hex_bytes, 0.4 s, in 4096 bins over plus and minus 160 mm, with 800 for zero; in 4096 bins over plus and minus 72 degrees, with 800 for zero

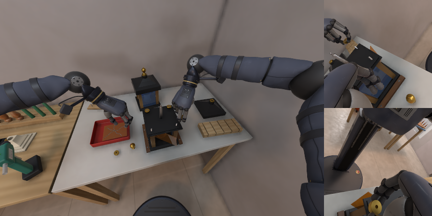R 99 377 325, 1 100 0, -48 0 -88, 19, tips 14 30 124, 24 64 125, 6 64 125, -10 43 56, -22 42 51. L -184 396 300, 0 100 1, -99 0 12, 34, tips 15 -23 124, 23 -72 125, 6 -72 125, -10 -40 66, -21 -39 60. Base. Head 0 45. Camera 590, 0 70 71, 100 0 0

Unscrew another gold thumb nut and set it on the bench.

8927588097FD800B83F718007D580D80181180980181C80F80080080080080080062468F76B80180FBA5A52800800800800800800800800800800800800800800800800800800800800
